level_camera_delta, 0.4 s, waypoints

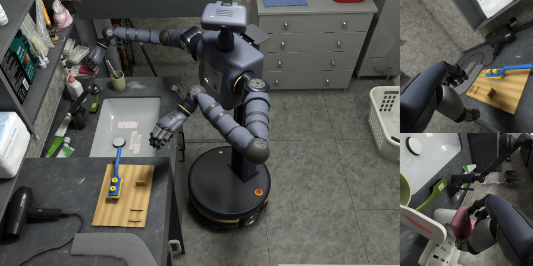R -634 1338 1588, -65 76 0, 0 -1 -100, 33, tips 14 13 124, 16 77 125, 6 45 63, -10 43 56, -22 42 50. L -187 1122 905, -33 89 -32, 63 46 62, 66, tips 15 -6 124, 21 -87 125, 4 -87 125, -13 -87 122, -27 -89 109. Base. Camera 2323, -3 77 64, 100 3 0

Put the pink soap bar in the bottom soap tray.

R453522536500500500486t503522496i501479496m500500500r500500500l501499501 L501500499500500500499t500500500i500500500m499501500r500500500l499499500 B500500501
